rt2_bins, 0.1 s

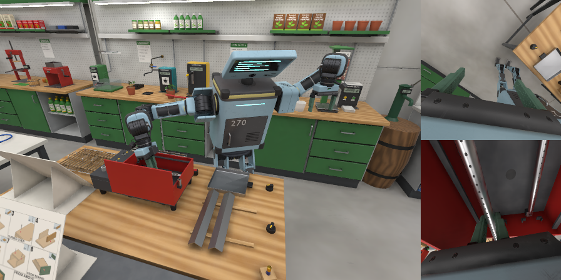R 339 -547 1035, 26 21 -94, -86 49 -14, 18. L 298 314 1258, 0 0 -100, 0 -100 0, 110. Base. Camera 1191 -475 1615, -86 20 -46, 22 97 0

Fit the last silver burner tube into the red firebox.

0 128 128 125 128 128 128 254 128 128 128 128 128 128 0 128 128 128
